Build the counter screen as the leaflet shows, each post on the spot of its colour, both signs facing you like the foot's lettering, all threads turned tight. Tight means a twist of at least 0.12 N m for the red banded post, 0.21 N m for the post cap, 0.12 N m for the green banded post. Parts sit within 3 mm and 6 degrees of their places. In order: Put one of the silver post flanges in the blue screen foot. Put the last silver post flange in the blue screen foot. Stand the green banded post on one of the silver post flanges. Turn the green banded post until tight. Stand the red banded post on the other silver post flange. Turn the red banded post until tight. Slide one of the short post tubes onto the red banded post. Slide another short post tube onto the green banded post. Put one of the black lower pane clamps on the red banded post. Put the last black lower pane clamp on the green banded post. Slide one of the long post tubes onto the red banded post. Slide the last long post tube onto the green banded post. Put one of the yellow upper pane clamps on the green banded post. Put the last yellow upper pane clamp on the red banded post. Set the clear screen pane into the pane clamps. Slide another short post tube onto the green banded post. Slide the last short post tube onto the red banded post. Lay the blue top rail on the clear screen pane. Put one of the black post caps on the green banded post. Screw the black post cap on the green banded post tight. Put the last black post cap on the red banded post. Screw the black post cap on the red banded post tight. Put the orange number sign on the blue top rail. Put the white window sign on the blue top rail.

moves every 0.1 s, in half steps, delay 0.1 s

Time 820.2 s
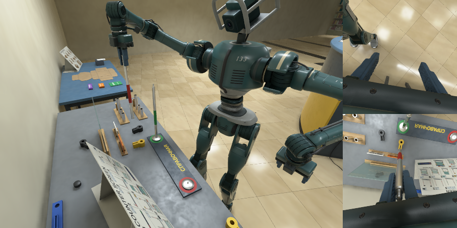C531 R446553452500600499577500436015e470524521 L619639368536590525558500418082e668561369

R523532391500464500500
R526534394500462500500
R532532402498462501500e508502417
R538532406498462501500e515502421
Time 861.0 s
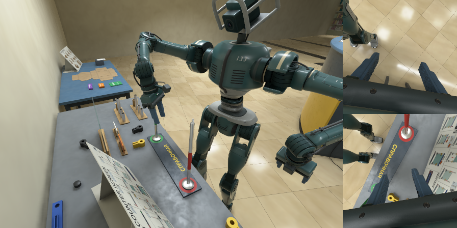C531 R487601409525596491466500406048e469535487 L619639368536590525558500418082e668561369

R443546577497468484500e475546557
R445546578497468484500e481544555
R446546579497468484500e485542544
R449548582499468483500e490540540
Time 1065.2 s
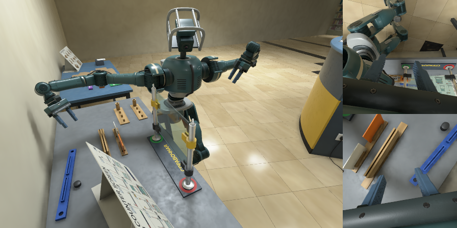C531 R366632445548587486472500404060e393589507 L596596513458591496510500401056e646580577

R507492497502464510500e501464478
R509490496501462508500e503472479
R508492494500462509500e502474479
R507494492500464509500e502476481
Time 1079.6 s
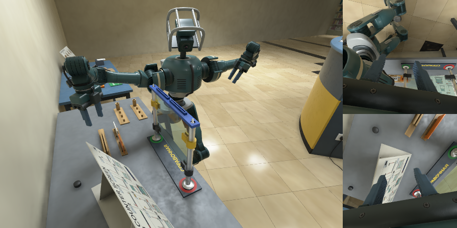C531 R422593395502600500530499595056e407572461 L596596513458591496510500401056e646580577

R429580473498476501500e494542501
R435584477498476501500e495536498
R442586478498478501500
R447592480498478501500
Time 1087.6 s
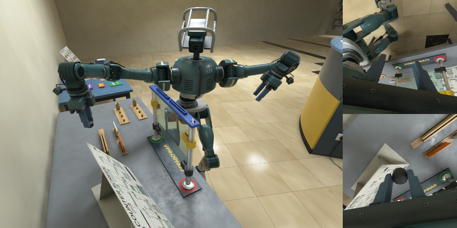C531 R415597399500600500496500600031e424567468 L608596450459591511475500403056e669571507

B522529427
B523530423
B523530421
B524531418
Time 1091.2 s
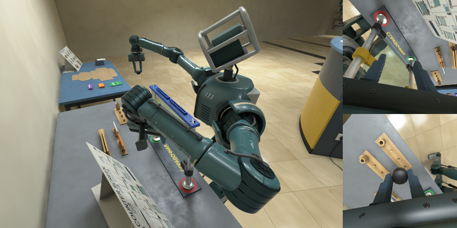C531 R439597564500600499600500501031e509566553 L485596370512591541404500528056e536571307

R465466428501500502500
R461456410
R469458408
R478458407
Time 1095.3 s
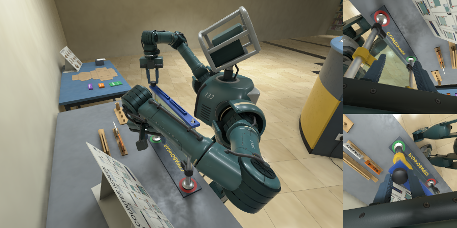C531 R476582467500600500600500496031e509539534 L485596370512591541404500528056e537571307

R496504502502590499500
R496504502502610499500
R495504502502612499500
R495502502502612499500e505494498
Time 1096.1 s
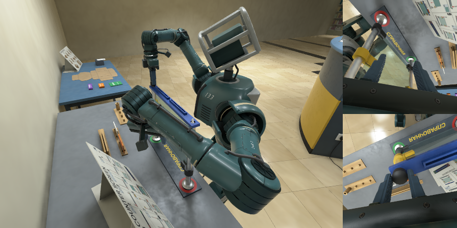C531 R477582467501600499520499402031e513535533 L485596370512591541404500527056e536571307

R497502508504612500500e501500502
R497502508504612500500e501500502
R498502510504612500500e502498499
R500502509506612499500e502500499
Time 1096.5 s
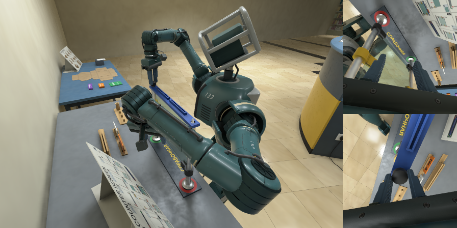C531 R477582467500600499442499418031e514535534 L485596370512591541404500527056e537571307

R500502509505612498500e505494496
R501502508505614498500e505494496
R503502507505606498500e510488493
R503502507504566498500
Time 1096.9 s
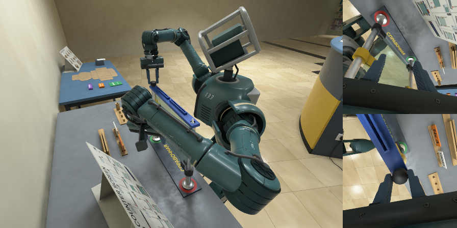C531 R476582467499600499401499486031e514535533 L485596370512591541404500527056e536571307

R503502507504526498515
hold
hold
hold
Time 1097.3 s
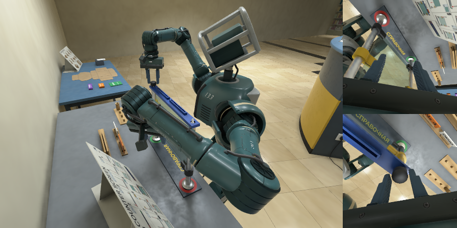C531 R477582468500600500401500516041e516533532 L485596370512591541404500528056e536571307

R499500498500492500500
R498500501498454501500
R499500503498414501500
R497500503498394501500e475524509
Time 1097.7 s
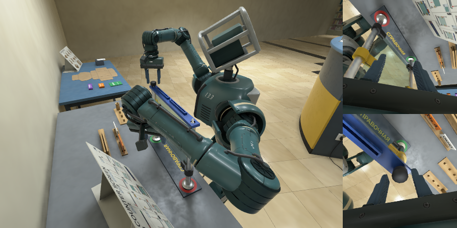C531 R477582468500600500400500503046e515535533 L485596370512591541404500528056e536571307

R497500499500390500500
R497500499500390500500
R498502501498390501500e476526506
R498502501497390499500
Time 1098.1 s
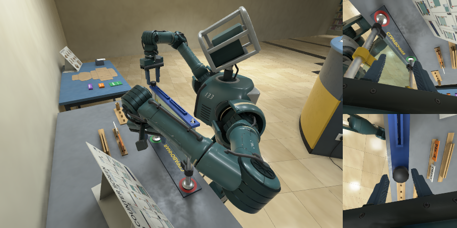C531 R476582468500600501428500430046e509540535 L485596370512591541404500528056e537571307

R498500501498388501500
R497500499498388501500e480524500
R499500498500390500500
R499500498500390500500
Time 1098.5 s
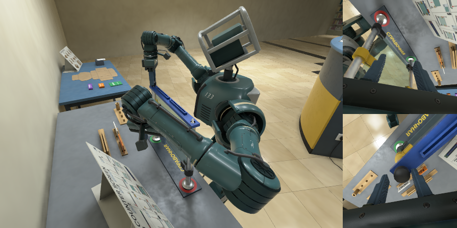C531 R476582468499600500502500400046e504546536 L485596370512591541404500527056e537571307

R499500498497390499500e479522498
R499502498497388499500
R501500497498388501500e486514498
R501500497498390501500e497502497
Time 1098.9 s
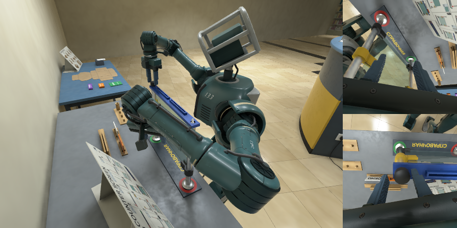C531 R476582467500600499574500433046e500551536 L485596370512591541404500528056e536571307

R501500497498390501500e499500498
R502500499498388501500e499500498
R502500499498388501500e502496499
R502500499498390501500e502498499
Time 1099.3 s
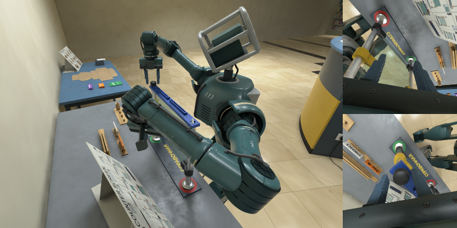C531 R476582467500600500600500509046e499552535 L485596370512591541404500527056e537571307

R504500500498390501500e503498501
R503500501498388501500e498502501
R503500501498388501500e500500500
R501500502499390498500e497502499
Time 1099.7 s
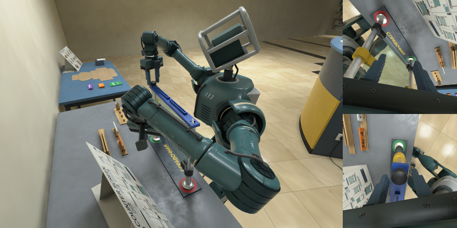C531 R477582467500600500562500579046e500551536 L485596370512591541404500528056e536571307

R501500502499390498500e500500500
R501500502498388501500e501502502
R501500502496390502500e505498502
R501500502498390501500e499502503
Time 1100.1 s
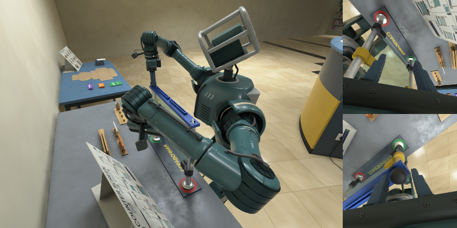C531 R477582467500600500485500599046e499552536 L485596370512591541404500528056e536571307

R501500502498396501500
R501500502500434500500
R498502501500476500500
hold
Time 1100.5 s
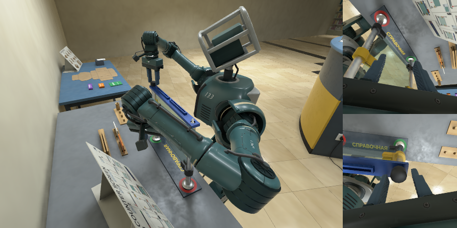C531 R477582468500600500426500567046e498554536 L485596370512591541404500528056e537571307

R500500500
R500500500499498498500
R500500500499482498500e502500499
R500500500500468500500
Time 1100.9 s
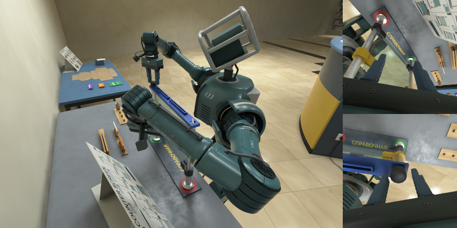C531 R477582468500600500424500565046e498554536 L485596370512591541404500528056e537571307

R500500500501474502500
R500500500500490500500
hold
hold
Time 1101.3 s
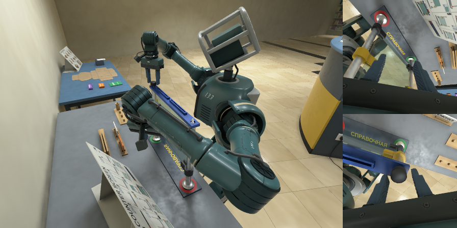C531 R477582468500600500414500552046e498554536 L485596370512591541404500527056e536571307

R499502498
R499504494500500500496
hold
R499500498500500500496
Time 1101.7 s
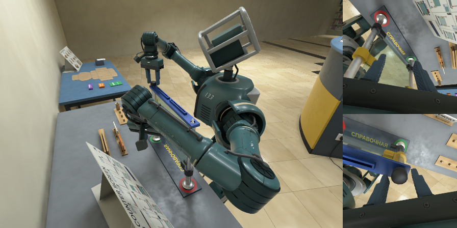C531 R477583467500600500414500552042e497554535 L485596370512591541404500528056e536571307

R500500500500500500496
hold
R500500500500500500496
hold
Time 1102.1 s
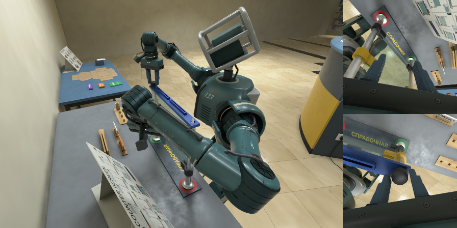C531 R477583467500600500414500552034e497554535 L485596370512591541404500528056e536571307

R500500500500500500496
hold
R500500500500500500496
hold
R500500500500500500496
R500500500500508500500
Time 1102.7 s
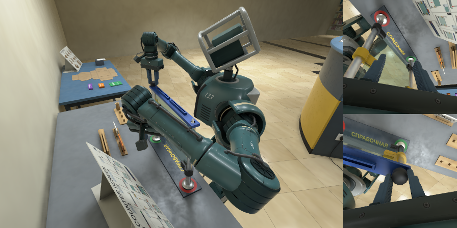C531 R477583467500600500415500552031e497554535 L485596370512591541404500528056e536571307

R500500500501546502500
R502500499501586502500e517478503
R501500497503606501500
R501500497503610501500e520472500
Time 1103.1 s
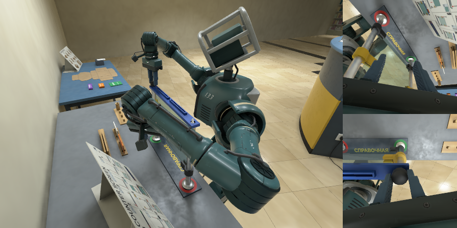C531 R477583467500600500444500583031e499553535 L485596370512591541404500528056e536571307

R500500496502610499500
R498500496502610499500e518474496
R498500496504610498500
R498500496504612500500e521470493
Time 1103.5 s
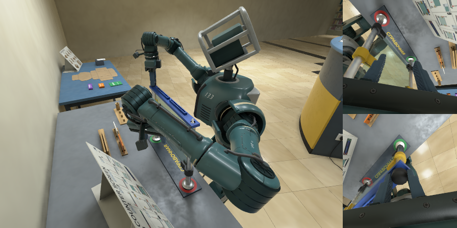C531 R477583467500600499521501598031e503547536 L485596370512591541404500528056e536571307

R498500496504612500500
R496498495502612499500e520472491
R496498495502610499500
R497498497502610499500e521470488
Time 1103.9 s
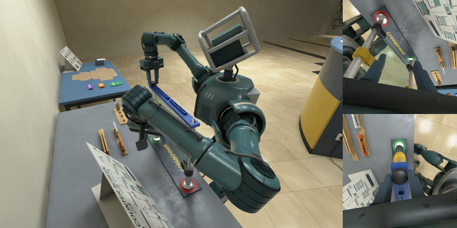C531 R477583466500600500586500551031e507542535 L485596370512591541404500528056e536571307

R497498497502610499500
R497498497502610499500e525470487
R497498497501612497500
R497498497501612497500e506492495
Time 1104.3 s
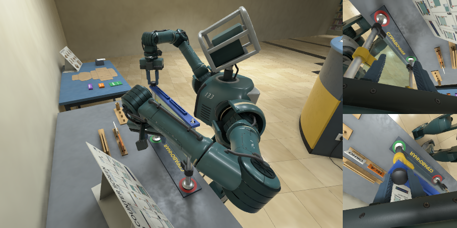C531 R476583467500600500596500472031e512536533 L485596370512591541404500528056e537571307

R496498500502612499500e497502499
R496498500502610499500e496504502
R497498499502610499500
R498498501503612501500e503498501
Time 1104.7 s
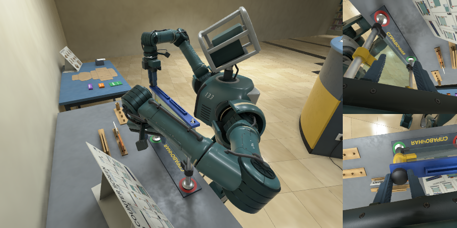C531 R476583467501600500546500411031e513535532 L485596370512591541404500528056e536571307

R498498501503612501500e497504503
R498498501503612501500e497504503
R500498500502612499500e500500500
R500498500504610498500e502498499
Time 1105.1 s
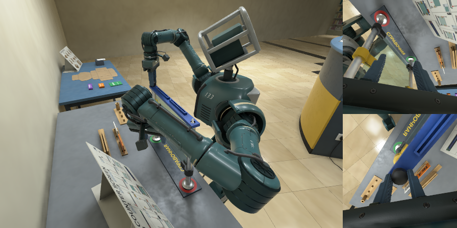C531 R476583467500600499466499406031e513535533 L485596370512591541404500528056e536571307

R501498502504610498500e501498497
R503498501504612498500e499500498
R502498499504612498500
R502498499504604498500e506492495
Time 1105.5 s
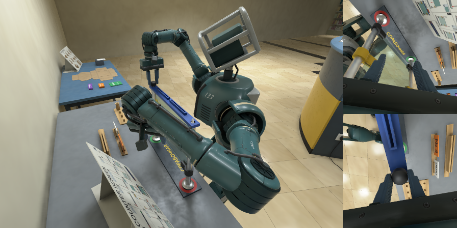C531 R476583467500600500408499461031e513535533 L485596370512591541404500527056e536571307

R502498499502566499500
R502498499499524498515
hold
hold
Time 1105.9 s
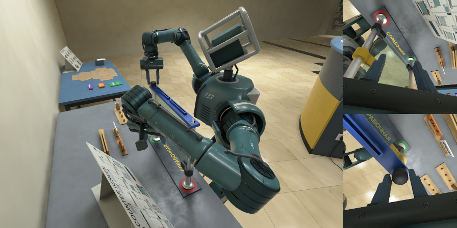C531 R477583467500600500400500499041e514534533 L485596370512591541404500528056e536571307

hold
R500502500500492500500
R498502501500454500500
R498500501500414500500
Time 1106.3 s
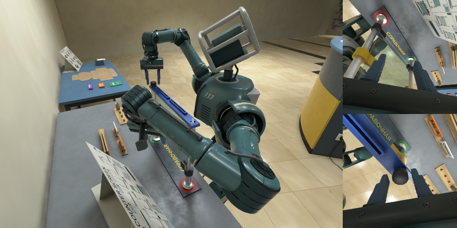C531 R477583467500600500400500493046e514535533 L485596370512591541404500528056e536571307

R496500502498394501500
R498500501498390501500e475526509
R498500501498390501500
R500500500498390501500
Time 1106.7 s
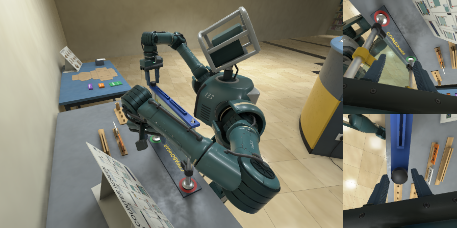C531 R476583467500600500433500426046e509540535 L485596370512591541404500528056e536571307

R497502499498390501500e479524503
R497502499498388501500
R499500498500388500500
R499500498500390500500e479522498
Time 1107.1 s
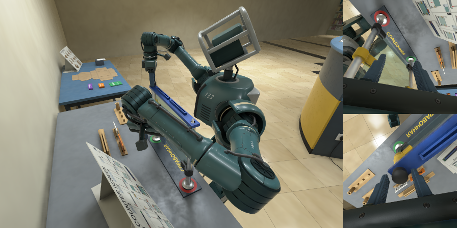C531 R476583467500600500509500400046e504546535 L485596370512591541404500527056e537571307

R499500498498390501500
R499500498497390499500e485520500
R500502500499390498500
R501500497500388500500e494506496
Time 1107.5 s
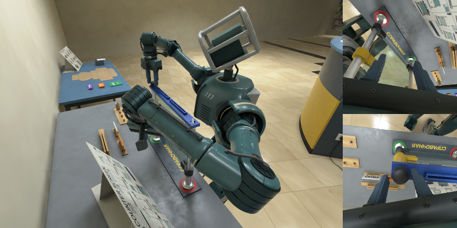C531 R476583466500600500579500438046e500551535 L485596370512591541404500528056e537571307

R501500497498388501500e499500498
R502498499498390501500e503496501
R502500499498388501500e498500501
R502500499498388501500e501500502
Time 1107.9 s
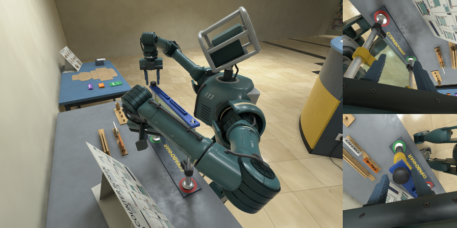C531 R476583466500600500599500515046e499552535 L485596370512591541404500528056e536571307

R502500499497390499500e500502500
R503500501497390499500e503500501
R503500501498388501500e498502501
R503500501498388501500e501500502
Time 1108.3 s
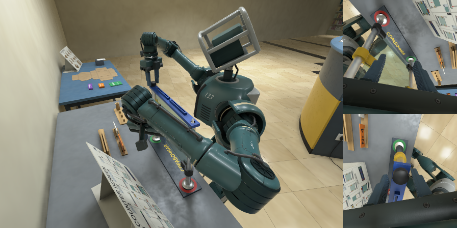C531 R477583466500600500556500583046e499552535 L485596370512591541404500528056e536571307

R501500502498388501500e498502501
R501500502498390501500e501500502
R501500502498390501500e506496504
R501500502497390499500e503500501
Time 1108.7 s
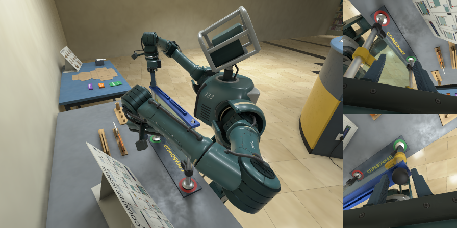C531 R477583466500600500478500598046e499552535 L485596370512591541404500528056e537571307

R501500502497388499500
R499500503498396501500e487518499
R499502503500434500500
R500500500500476500500
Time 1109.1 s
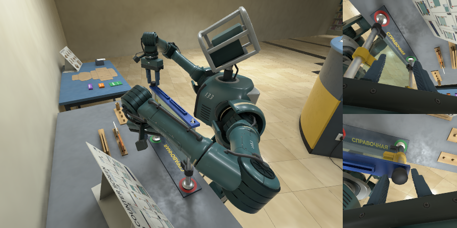C531 R477583467500600500417500555046e498554535 L485596370512591541404500528056e537571307

hold
hold
R500500500500500500496
hold
R500500500500500500496
